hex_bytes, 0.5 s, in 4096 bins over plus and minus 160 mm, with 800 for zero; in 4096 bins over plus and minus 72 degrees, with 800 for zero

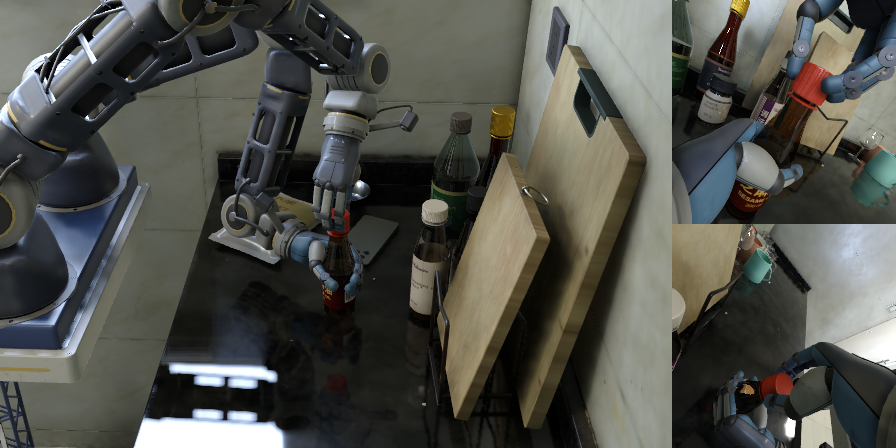R 14 636 1022, 0 100 0, -32 0 -95, 24, tips 9 20 104, 16 55 105, 2 58 105, -11 48 101. L 16 733 995, 25 19 -95, -97 2 -25, 13, tips 12 -26 102, 18 -55 103, 3 -47 104, -10 -54 100. Camera 807, 0 54 84, 100 -1 0

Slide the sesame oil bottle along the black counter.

7F580A8158047FBA39FFF7857C585E7FF7EB80F8077E58127FD800802800800800800800800FFF800800800800800800800800800800800800
